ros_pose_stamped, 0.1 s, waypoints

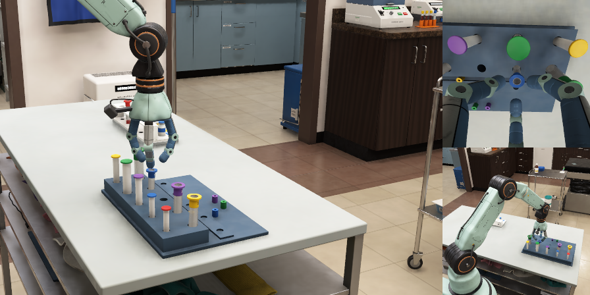R 480 -246 108, 1 0 -100, 48 88 0, 34, tips 0 -25 147, 22 12 146, -22 12 147. Base. Camera 1 -1417 540, 46 83 -31, 88 -48 2
pose: {position: {x: 0.4804, y: -0.2456, z: 0.1075}, orientation: {x: 0.247, y: 0.969, z: 0.000, w: 0.004}}
gripper: {position: 0.0340}
thumb: {thumb_x: 0.0000, thumb_y: -0.0251, thumb_z: 0.1467}
index: {index_x: 0.0215, index_y: 0.0124, index_z: 0.1464}
middle: {middle_x: -0.0219, middle_y: 0.0122, middle_z: 0.1470}
base: {forward: 0.0000, left: 0.0000, turn_left: 0.000}

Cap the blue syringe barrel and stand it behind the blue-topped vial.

pose: {position: {x: 0.4804, y: -0.2456, z: 0.0825}, orientation: {x: 0.252, y: 0.968, z: -0.001, w: 0.004}}
gripper: {position: 0.0331}
thumb: {thumb_x: 0.0000, thumb_y: -0.0252, thumb_z: 0.1467}
index: {index_x: 0.0209, index_y: 0.0121, index_z: 0.1456}
middle: {middle_x: -0.0212, middle_y: 0.0119, middle_z: 0.1461}
base: {forward: -0.0004, left: -0.0002, turn_left: 0.000}
